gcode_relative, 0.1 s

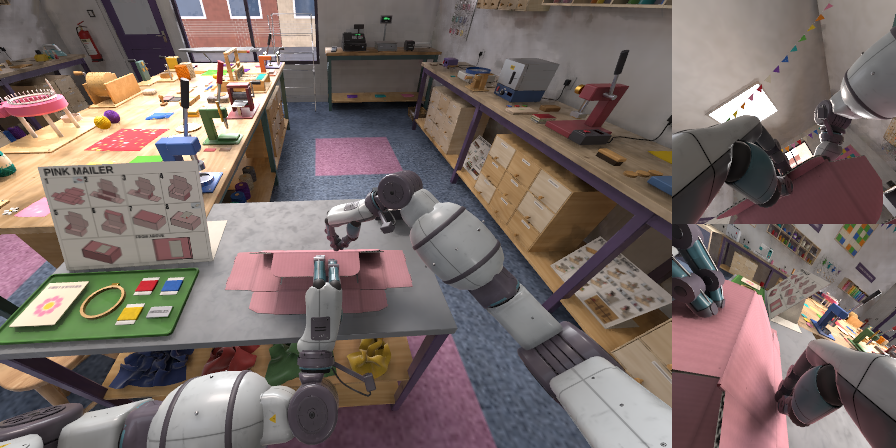R 699 -11 71, 2 9 -100, 34 94 10, 0, tips 20 55 151, 29 64 155, 7 61 153. L 545 17 157, 98 1 -20, -20 -1 -98, 0, tips 21 -47 153, 30 -66 154, 6 -67 154. Base. Head 0 42. Camera 196 0 604, 74 0 -67, 0 -100 0

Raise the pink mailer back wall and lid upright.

T1 G91 G1 X-3.2 Y-0.1 Z-4.4 A0.0 B0.0 C0.0 S0.6
T2 G91 G1 X-0.1 Y0.0 Z2.6
M100 (base) 0.3 0.0 0.0
